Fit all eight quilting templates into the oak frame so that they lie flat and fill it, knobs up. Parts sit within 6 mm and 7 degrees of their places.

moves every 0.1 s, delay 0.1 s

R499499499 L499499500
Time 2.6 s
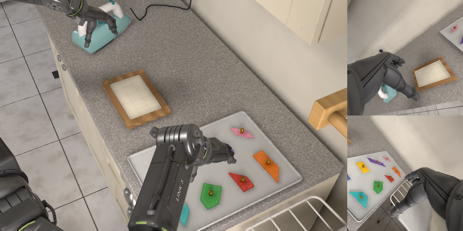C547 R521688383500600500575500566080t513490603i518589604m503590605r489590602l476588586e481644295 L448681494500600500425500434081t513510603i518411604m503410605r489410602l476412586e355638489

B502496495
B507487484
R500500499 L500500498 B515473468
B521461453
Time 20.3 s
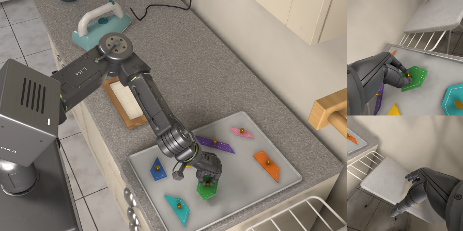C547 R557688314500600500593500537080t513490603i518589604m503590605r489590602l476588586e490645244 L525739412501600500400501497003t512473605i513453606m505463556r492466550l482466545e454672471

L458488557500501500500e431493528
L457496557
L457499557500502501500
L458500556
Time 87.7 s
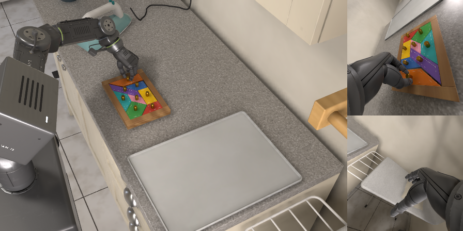C547 R557688314500600500593500537080t513490603i518589604m503590605r489590602l476588586e490644245 L461746524500600505413498549008t513477605i513449606m505463556r491465550l482467546e401678479

L499487499499500500500t500516500i499482500r500502503
L499476499498499501500i500486499m500500502r500501503l500501502
L494466497498495501500t500506499m500501504
L487463496499489500500t500502500l500500501
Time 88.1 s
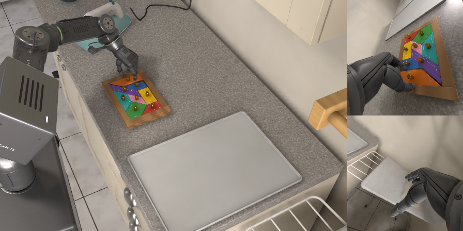C547 R557688314500600500593500537080t513490603i518589604m503590605r489590602l476588586e490644244 L461742524499600504413498548034t512493605i512430606m505463559r492467554l482468548e399677479

L476465493499480499500i500499500r500499501l501500501
L466469491499472499500
L460470489498467499500l500500501
L458468489498465499500r500500501e442500468
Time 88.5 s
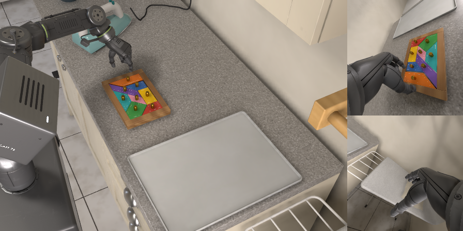C547 R557688314500600500593500537080t513490603i518589604m503590605r489590602l476588586e490644244 L453731522499600503404498527035t512494605i513428605m505464562r492466555l482468549e382676473

L459464488498465498500
L461462489498466498500
L467465491499472499500
L475472493499479499500
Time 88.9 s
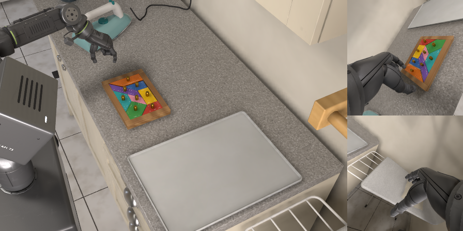C547 R557688314500600500593500537080t513490603i518589604m503590605r489590602l476588586e490644245 L440720518500600501401500488035t512494605i513428605m505464562r492466556l482468550e365675462

L485483495499488500500
hold
L497497499499498500500
hold
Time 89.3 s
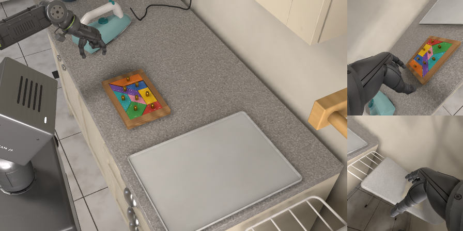C547 R557688314500600500593500537080t513490603i518589604m503590605r489590602l476588586e490644245 L435714517500600500404500473035t512494605i513428605m505464562r492466556l482468550e362674458

hold
hold
hold
hold
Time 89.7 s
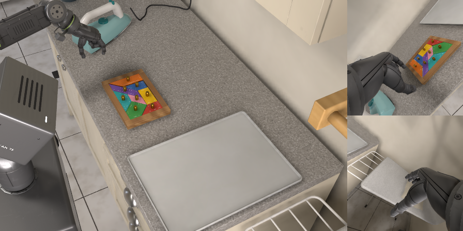C547 R557688314500600500593500537080t513490603i518589604m503590605r489590602l476588586e490644245 L435714517500600500404500473035t512494605i513428605m505464562r492466556l482468550e362674458

hold
hold
hold
hold
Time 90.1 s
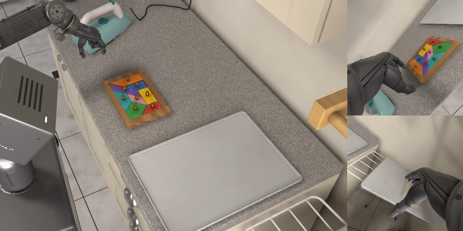C547 R557688314500600500593500537080t513490603i518589604m503590605r489590602l476588586e490644245 L435714517500600500404500473035t512494605i513428605m505464562r492466556l482468550e362674458

hold
hold
hold
hold
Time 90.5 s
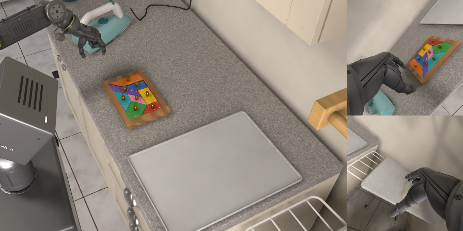C547 R557688314500600500593500537080t513490603i518589604m503590605r489590602l476588586e490644245 L435714517500600500404500473035t512494605i513428605m505464562r492466556l482468550e362674458

done
